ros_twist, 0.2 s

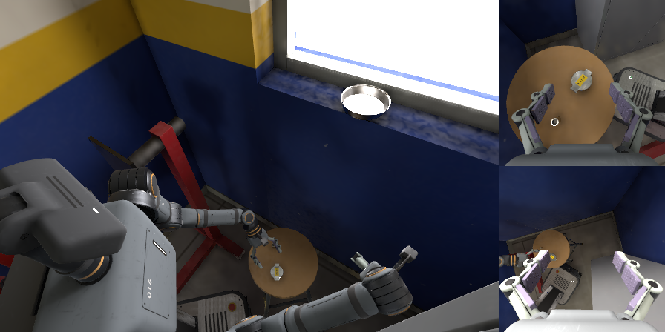R 641 -59 1136, 32 29 -90, 50 -86 -11, 106. L 395 184 705, 30 -60 -74, -90 -44 0, 95. Camera 353 -207 1895, 3 61 -79, 98 -17 -10

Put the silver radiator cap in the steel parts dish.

right_twist: {linear: {x: 0.002, y: 0.002, z: -0.086}, angular: {x: 0.00, y: 0.00, z: 0.00}}
right_gripper: {position: 0.106}
left_twist: {linear: {x: 0.000, y: -0.001, z: -0.088}, angular: {x: 0.00, y: 0.00, z: 0.00}}
left_gripper: {position: 0.095}
